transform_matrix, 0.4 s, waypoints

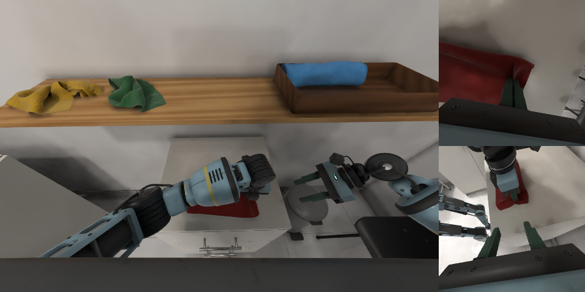R 397 -270 858, 2 71 -70, 100 -3 0, 50. L 423 -111 764, 9 -1 -100, -4 -100 1, 2. Base. Head 0 49. Camera 185 0 1324, 66 0 -75, 0 -100 0
right matrix: 0.022 1.000 0.016 0.397 0.701 -0.027 0.712 -0.270 0.712 -0.005 -0.702 0.858; gripper: 0.050
left matrix: 0.996 -0.037 0.086 0.423 -0.036 -0.999 -0.009 -0.111 0.087 0.006 -0.996 0.764; gripper: 0.002
base: 0.000 0.000 0.000
head: 0.002 0.851

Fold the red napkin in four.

right matrix: 0.023 1.000 0.016 0.397 0.701 -0.027 0.712 -0.270 0.713 -0.005 -0.702 0.858
left matrix: 0.995 -0.036 0.088 0.421 -0.035 -0.999 -0.016 -0.109 0.089 0.013 -0.996 0.766; gripper: 0.003
head: 0.002 0.849
